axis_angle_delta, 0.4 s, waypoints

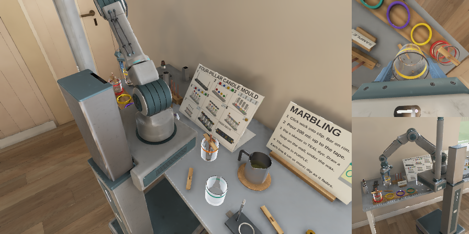R 291 519 197, 0 0 -100, -53 85 0, 79. Base. Camera -290 -485 784, 52 55 -65, 71 -70 -2

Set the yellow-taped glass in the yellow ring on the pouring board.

position: -6.5 2.0 -5.6; rotation: -0.06 -0.08 1.00 3.0; gripper: 7.3
base: 0.0 0.0 0.0
